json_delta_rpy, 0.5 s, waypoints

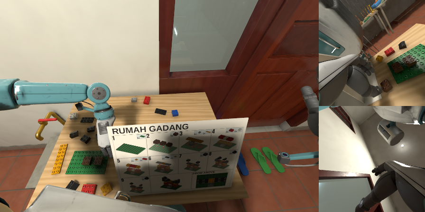R 377 -242 430, 90 21 38, -43 54 72, 96, tips 15 -12 123, 21 106 124, 4 106 125. L 309 230 92, 0 0 -100, 92 39 0, 46, tips 14 -16 124, 21 -77 125, 4 -77 125. Base. Head 10 52. Camera 155 12 583, 61 10 -78, 17 -99 0

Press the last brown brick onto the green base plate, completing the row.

{"right": {"position": {"x": -0.1, "y": 0.4, "z": 0.0}, "index": {"index_x": 0.0, "index_y": -0.1, "index_z": 0.0}, "middle": {"middle_x": 0.0, "middle_y": -0.1, "middle_z": 0.0}}, "left": {"position": {"x": 0.0, "y": 0.0, "z": -45.0}, "rotation": {"roll": -0.2, "pitch": -0.1, "yaw": 0.0}, "thumb": {"thumb_x": 0.1, "thumb_y": 0.2, "thumb_z": 0.0}, "index": {"index_x": 0.0, "index_y": -0.1, "index_z": 0.0}, "middle": {"middle_x": 0.1, "middle_y": -0.6, "middle_z": 0.0}}, "base": {"forward": -0.1, "left": -0.2, "turn_left": 0.0}}
